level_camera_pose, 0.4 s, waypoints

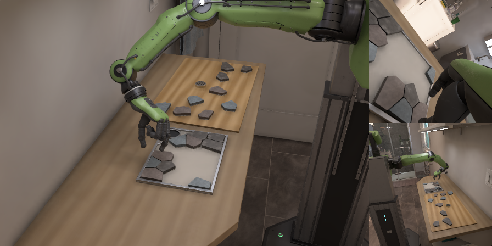R -86 653 928, -10 92 -39, 94 -4 -34, 25, tips 14 19 124, 15 75 126, 6 44 74, -10 40 66. Base. Camera 732, 0 53 85, 100 -1 0
R478663482490592461594496466025t500500500i500500500m500500500r500500500 B500500500

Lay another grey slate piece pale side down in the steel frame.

R479638482489591461594497466025
